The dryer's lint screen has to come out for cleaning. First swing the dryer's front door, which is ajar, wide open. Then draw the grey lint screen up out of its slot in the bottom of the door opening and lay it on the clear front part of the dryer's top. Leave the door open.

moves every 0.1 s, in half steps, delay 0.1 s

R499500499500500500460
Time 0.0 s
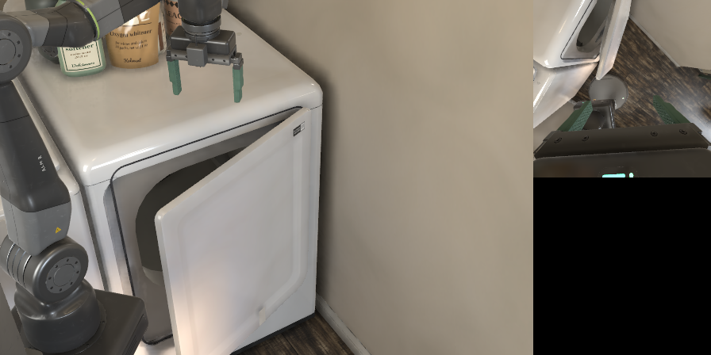C539 R467678532500600500597500476110e395617473

R497508503500502500460
R494522509500504500460
R489544517500508500460
R486564526500512500500
R482584533500514500500
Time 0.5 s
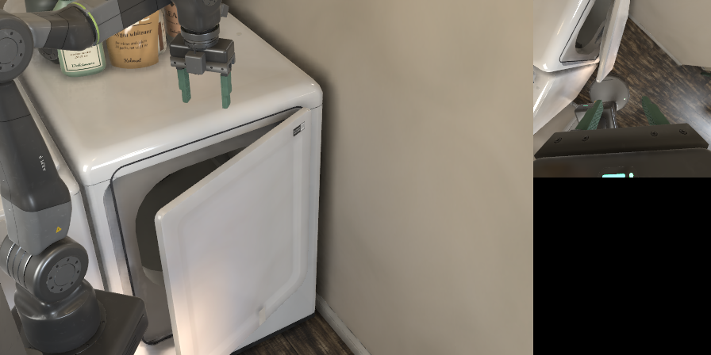C539 R465684535500600500596500472070e396617474

R478598537500518500500
R477604541500520500500
R477606541501520499500
R477606541501518499500
R478604540503518500500
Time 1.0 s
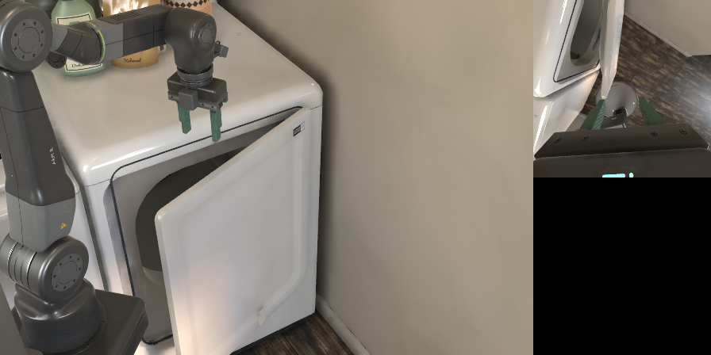C539 R460712545500600499590499456060e400617482

R478604540501520501500
R478604540500520500500
R478598537500518500500
R479586533501514499500
R485564524503512500500
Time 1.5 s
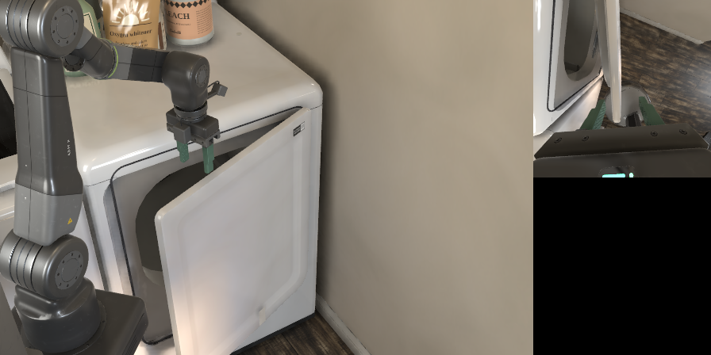C539 R454739556500600499581500441060e408621499

R490542516501508501500
R494522509500504500500
R497508503
hold
hold
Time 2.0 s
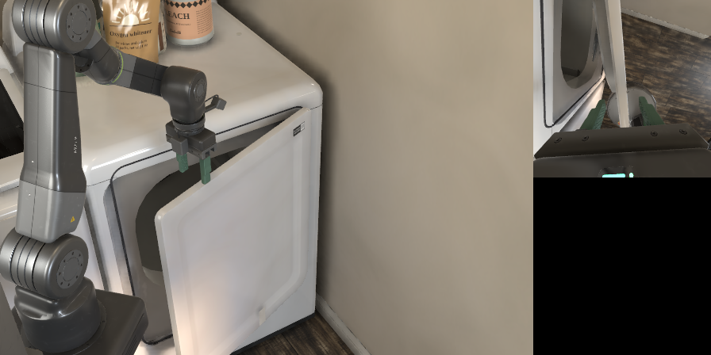C539 R452748559500600499578500437060e410624508

hold
hold
R499498499
R497496497
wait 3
R500518500
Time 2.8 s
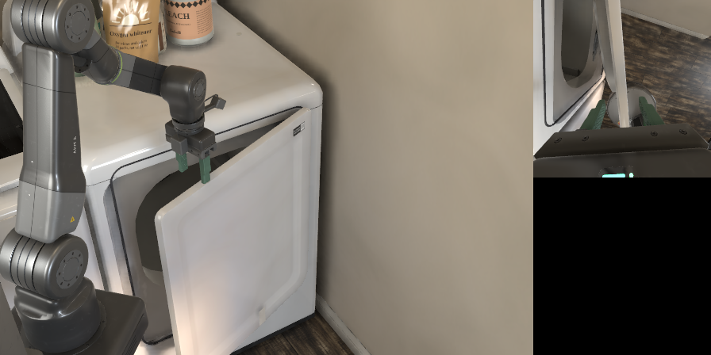C539 R452747559500600500578500437060e410624507

R500538500500500500476
R499554501
R501560499
R511552491501496499500
R524538481503492500500
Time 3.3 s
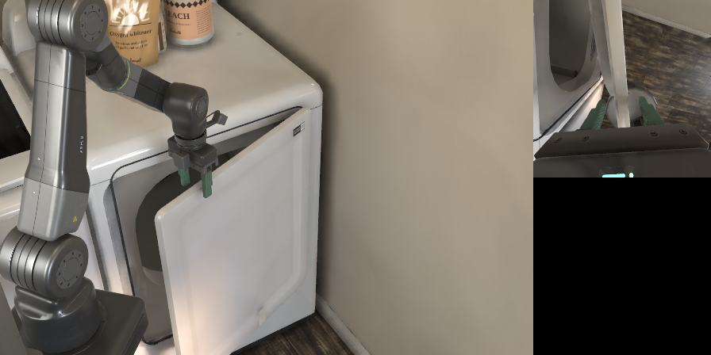C539 R453759559500600499578500437052e414628515

R539520468500486500500
R556506460500482500500
R570500454500478500500
R583498449500476497500
R595498448499472496500
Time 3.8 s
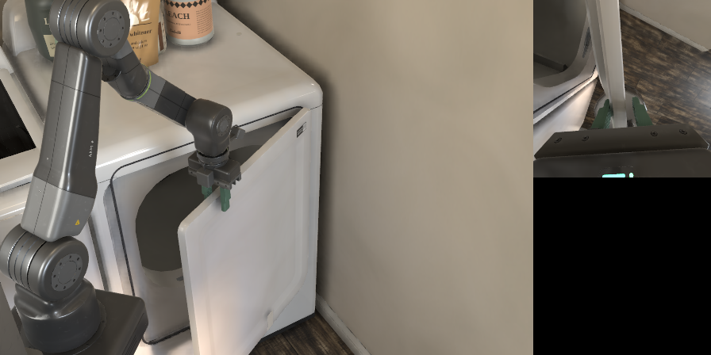C539 R467763550500600500587500450036e422630515

R607498450499468496500
R614498455499468496500
R617498460499468496500
R618498470498466493500
R620500477498466493500
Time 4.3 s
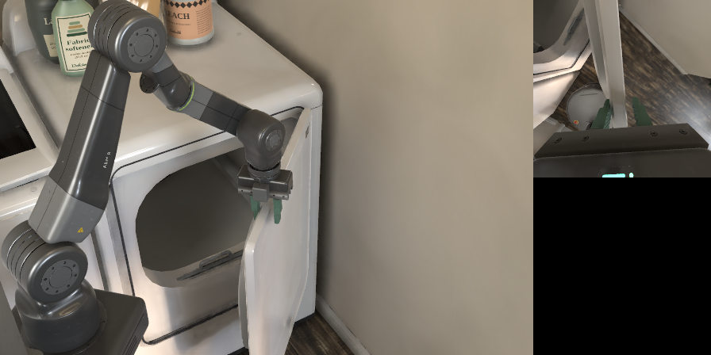C539 R497763538503600500597497477036e438635511

R621500484498468493500
R623498491500468492500
R623498500500466489500
R623498508500466489500
R620498517501468490500
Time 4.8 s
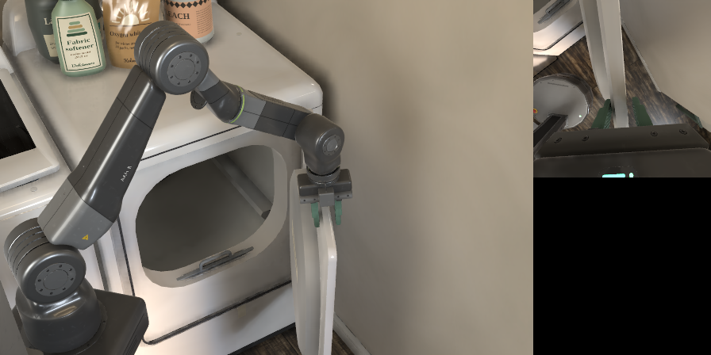C539 R530763536510599501599490509036e455645511

R619496524503468489500
R614496530503468489500
R605496533503470489500
R590498534504474490500
R577498533504478490500
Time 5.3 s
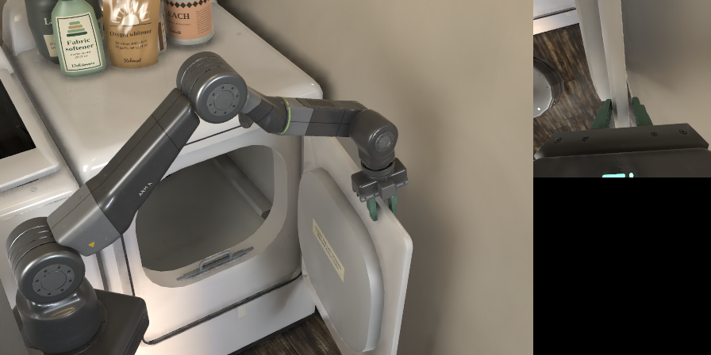C539 R561763543517598507591481536036e470661514

R564496532506482491500
R553496529504484493500
R541498523503486494500
R530498518503490494500
R517498508
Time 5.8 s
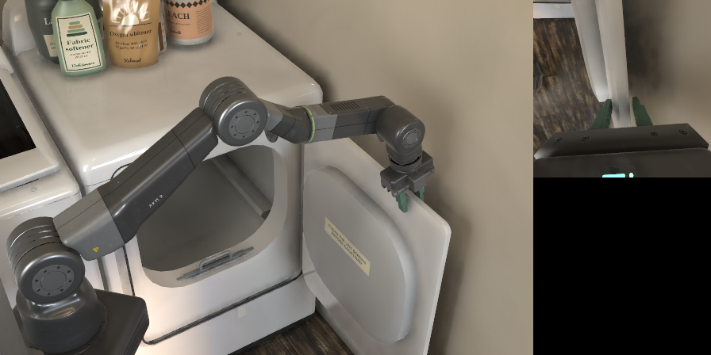C539 R576763551521597513583475549036e479676517

R504496501
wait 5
R497496500
hold
hold
hold
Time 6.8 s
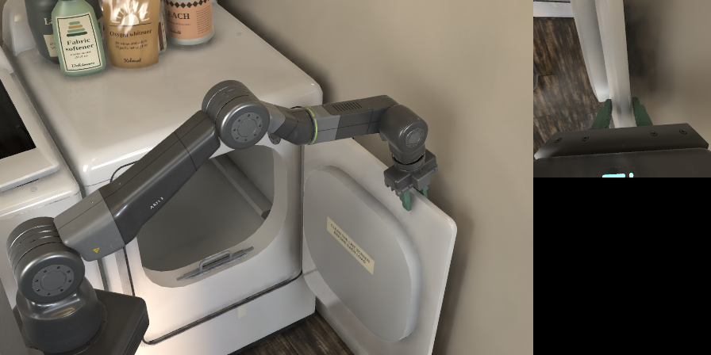C539 R577763552522597513583474550036e480678517

R493484496500500500520
R490466493
R484440490
R473428488501502501500
R438436490502510510500
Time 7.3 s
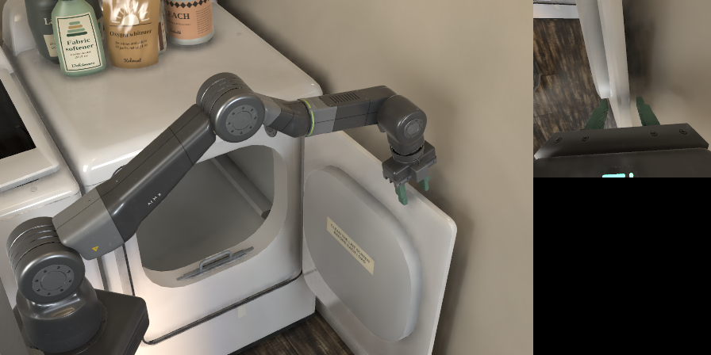C539 R575754551522597514583474550056e478673516

R402458494504520518500
R380488503506528525500
R373516507506532528470
R373538516507532530500
R377550523507532530500
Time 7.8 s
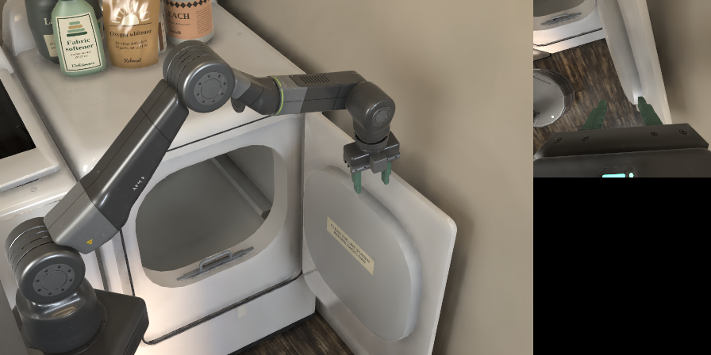C539 R548750551507599515595489529056e465655513

R387562530507532530500
R397572537507532530500
R407582541506530528500
R416588544506528525500
R423592548506526523500
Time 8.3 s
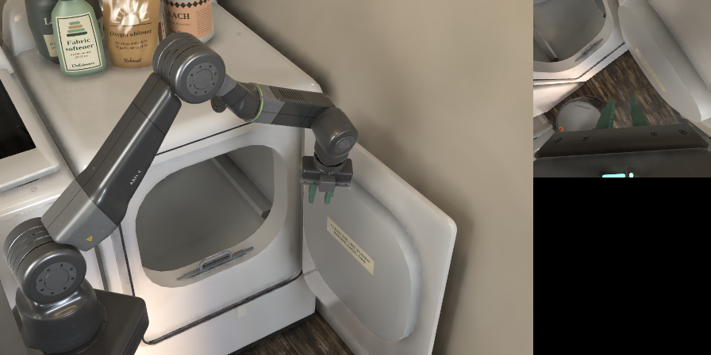C539 R521769560487597522599514500026e461654518

R431592550506524523500
R434594550506524523500
R436594549507524521500
R434594550506524520500
R436594552506524520500
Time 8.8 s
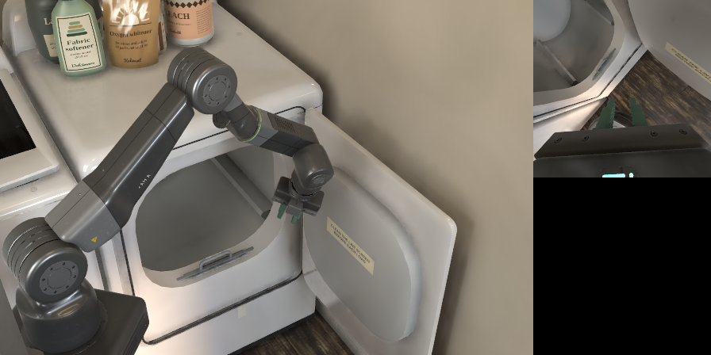C539 R503795574474591532592534479026e464667529

R436594552507524521500
R437594550506524523500
R437594550505524521500
R437594550506524520500
R437594550507524521500
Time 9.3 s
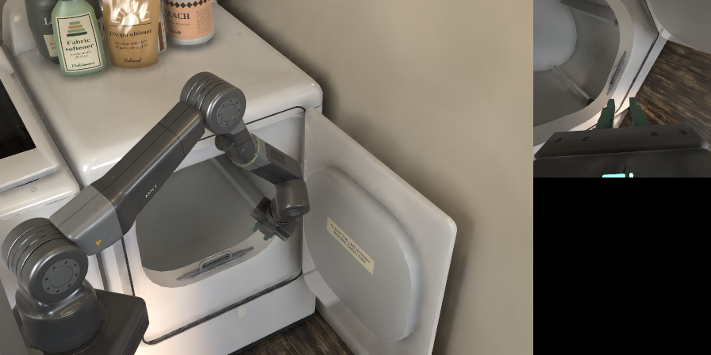C539 R486821588465583542577552462026e467687540

R438594552507524521500
R438594552507524521500
R437592553506524520500
R438594552506526520500
R440592550507524521500
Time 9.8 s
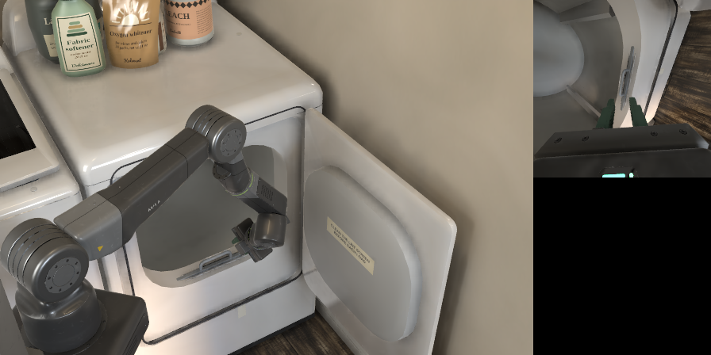C539 R469847603460573555555567450026e466712550

R444584546506522520500
R451572542506520517500
R465554530506514511500
R479534519503510506500
R490512510
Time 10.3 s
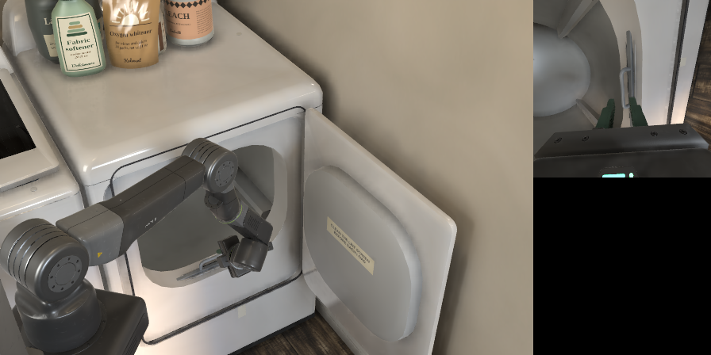C539 R457867613460565565535576445026e461737555

R497502503501502501500
R500498500
hold
R499498501
R494506509
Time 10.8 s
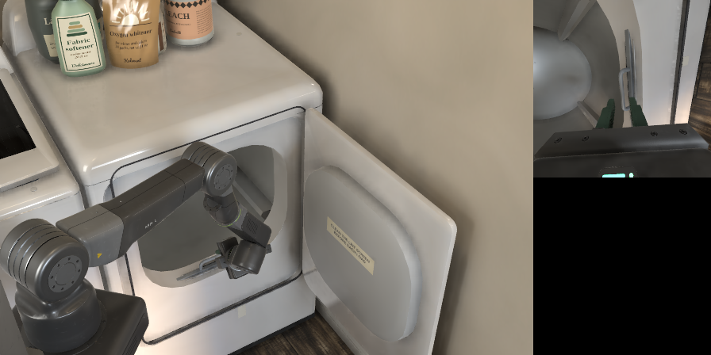C539 R456868614460564566533577445026e460739555

R486516517
R481524526
R479528527
R483526526
R485522521
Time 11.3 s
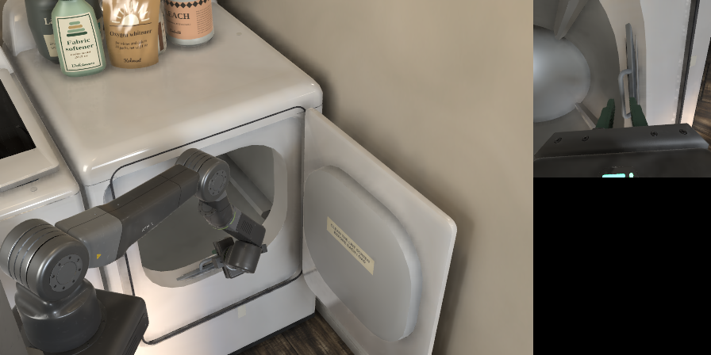C539 R452874620460564566533577445026e456745557

R489516520
R490514516
R493506510
hold
hold
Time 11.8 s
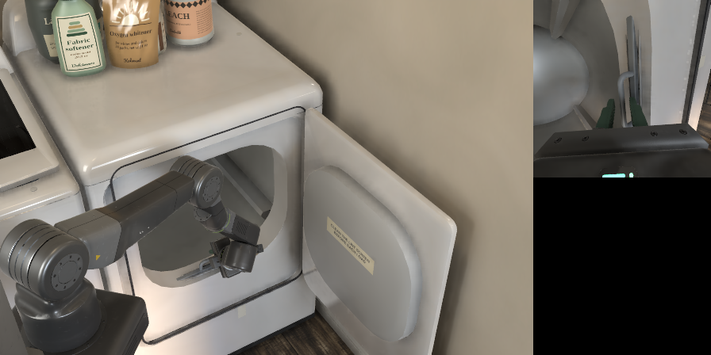C539 R450877624460564566533577445026e452751558

R500498497500500500474
hold
hold
hold
hold
hold
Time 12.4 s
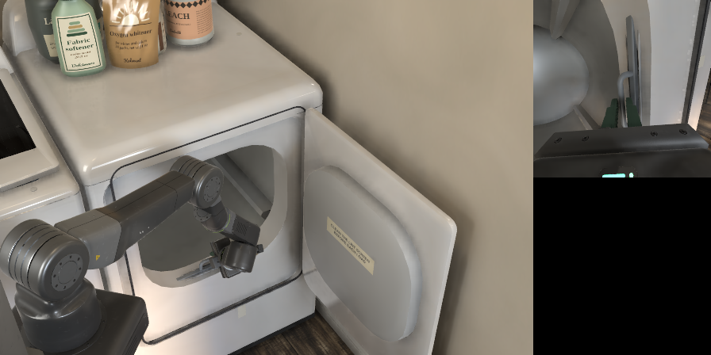C539 R450877624460564566533577445010e452751558

R497496500
R499486499
R500470500
R500450500
R500434500
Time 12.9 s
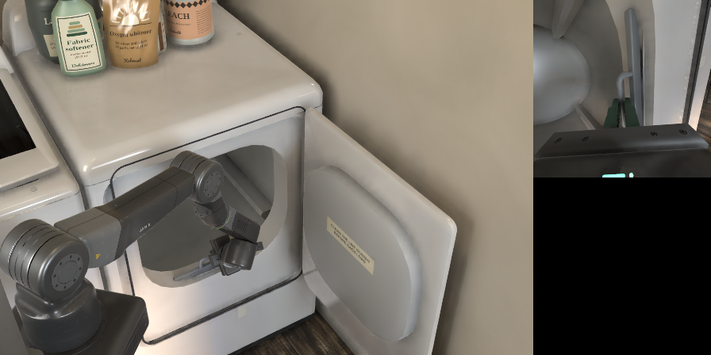C539 R450874624461564566533577445009e452748559

R500418500
R499408499
R499402499
R499402499
R499404501
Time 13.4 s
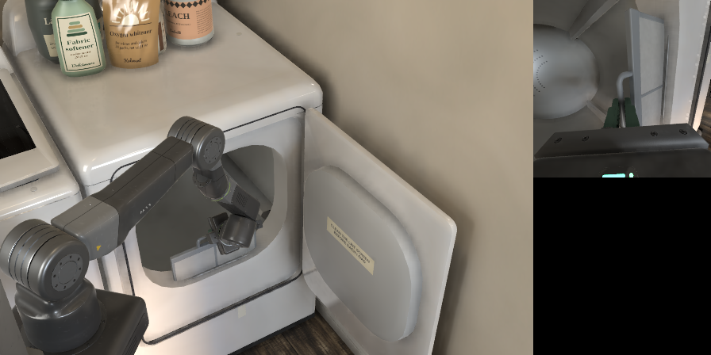C539 R450851623461564566533577445009e454726561

R497412500
R497432500
R499454499
R499476499
hold
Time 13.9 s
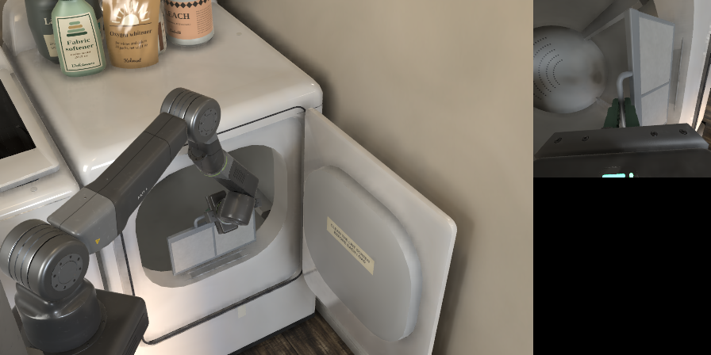C539 R450833624461564566533577445009e453707560

hold
R500498500
R500496497
R505490486503496497500
R515480470504492493500
R528466449508486486500
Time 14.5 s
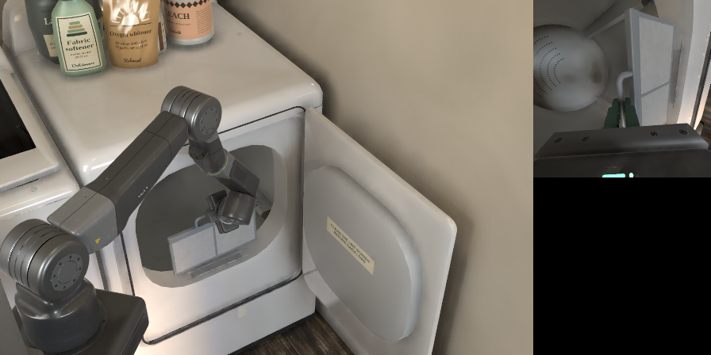C539 R451832622460564566535577447009e453705559

R536454429512482481500
R543440416515478476500
R547432412517474474500
R547426412517470471500
R547422415518470470500
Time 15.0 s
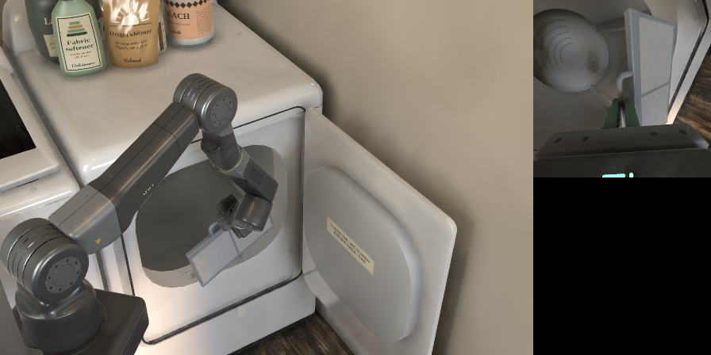C539 R462818602460564566559573465009e463691547

R546416419518470470500
R546414422518470470500
R544408426518470470500
R541404429521470470500
R539400434521470470500
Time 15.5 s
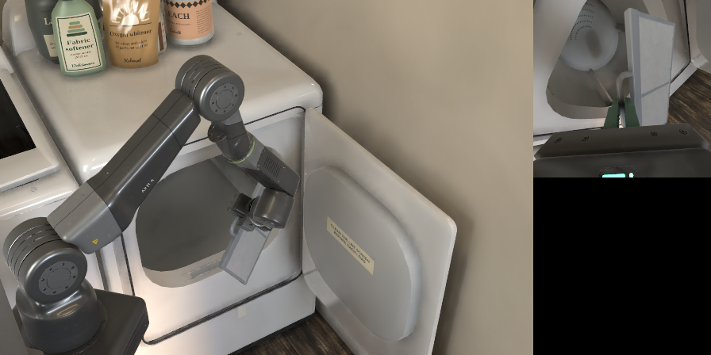C539 R474795581460564566583556496009e468671529

R539396440519470469500
R536390449521468467500
R532386456522468466500
R528384466522468466500
R524380473522466466500
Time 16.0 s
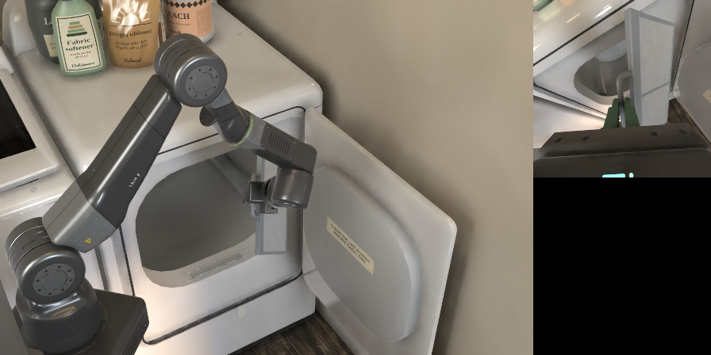C539 R484767566460563567592527530009e462651511

R518378484522466463500
R511378497524466461500
R500382514524466461500
R493390527522464463500
R484398543522464463500
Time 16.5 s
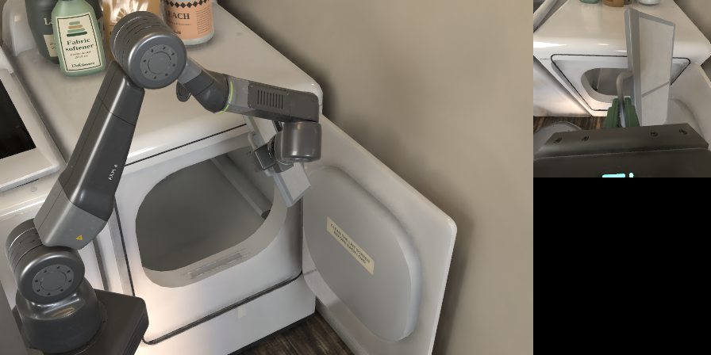C539 R487735565460563566579487560009e447636501

R477408555522464463500
R467422571521466462500
R460438584519466460500
R452454595516464460500
R446470601515464462500
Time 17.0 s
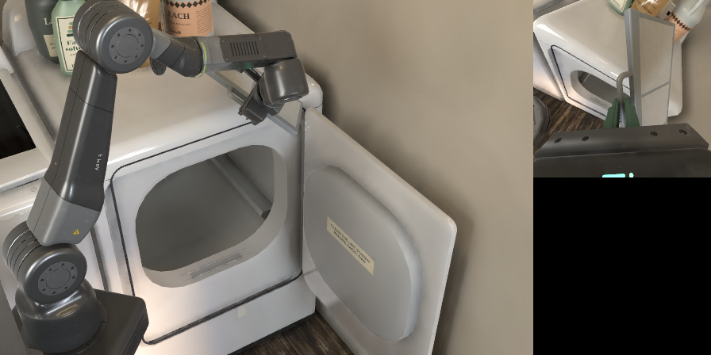C539 R480715584461566564544452576009e434629502

R442488605512466462500
R441504604511466463500
R439520603508466466500
R441532598505468466500
R442542597504468467500
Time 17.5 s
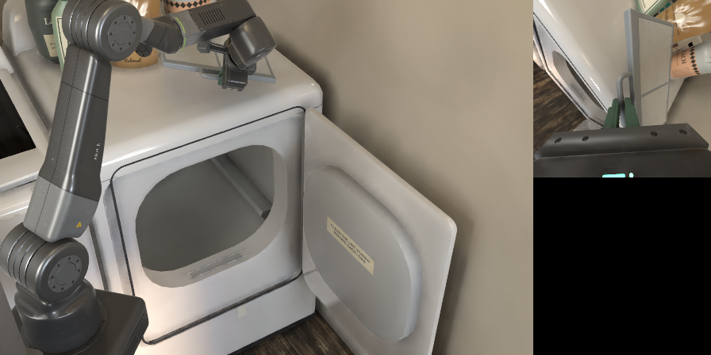C539 R465716612464574557499438579009e427632515

R443550593502468469500
R449560584500470472500
R454564573498474473500
R465558553497480480500
R476550533497486489500
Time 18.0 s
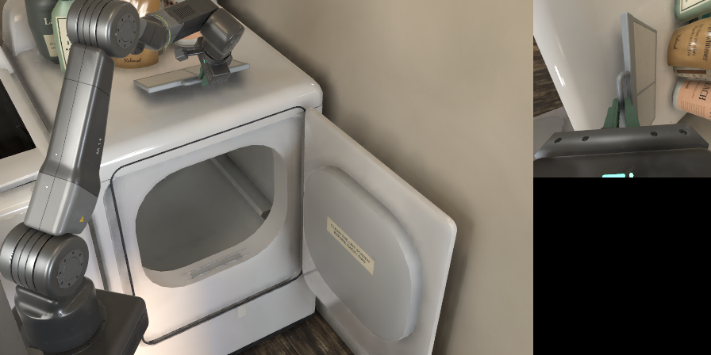C539 R451731635471583548461444574009e422642534

R489538514497494494500
R497528503
R500522497
R500520497
hold
